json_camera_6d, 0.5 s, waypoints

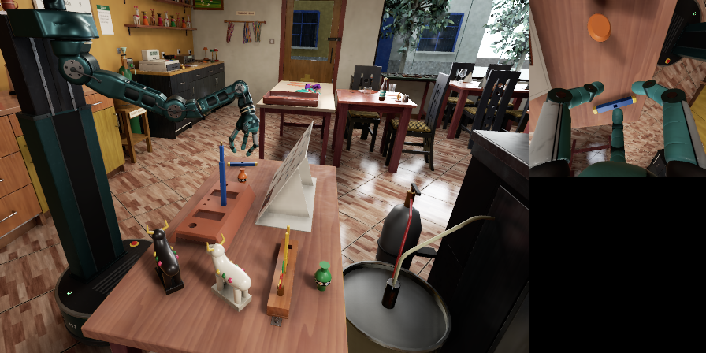R -95 -113 1232, -24 86 45, -80 -44 41, 49, tips 0 -33 153, 28 16 153, -29 16 153. Base. Camera 558, 3 -90 -44
{"arm": {"position": [-0.095, -0.113, 1.232], "rotation": [-0.551, 0.264, -0.792, -0.800, -0.435, 0.412], "gripper": 0.049, "thumb": [0.000, -0.033, 0.153], "index": [0.028, 0.016, 0.153], "middle": [-0.029, 0.016, 0.153]}, "base": [0.000, 0.000, 0.000]}

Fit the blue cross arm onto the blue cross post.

{"arm": {"position": [-0.104, -0.089, 1.354], "rotation": [-0.417, 0.387, -0.822, -0.908, -0.206, 0.364], "gripper": 0.049, "thumb": [0.000, -0.033, 0.153], "index": [0.029, 0.016, 0.152], "middle": [-0.030, 0.017, 0.152]}, "base": [0.000, 0.000, 0.000]}
